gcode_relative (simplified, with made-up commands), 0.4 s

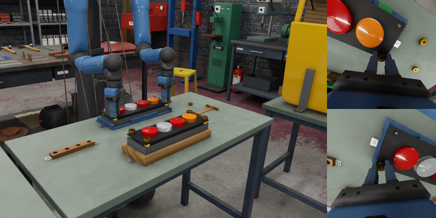R 354 -284 65, 0 0 -100, -34 94 0, 22. L 418 15 67, 1 0 -100, -6 100 0, 23. Base. Camera 1170 -1112 525, -52 77 -35, 82 57 3

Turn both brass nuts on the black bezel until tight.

T1 G91 G1 X0.4 Y0.3 Z-0.2 A-0.2 B0.0 C-47.4 S15.4
T2 G91 G1 X-0.1 Y-0.4 Z-0.3 A0.5 B0.1 C-48.0 S13.6
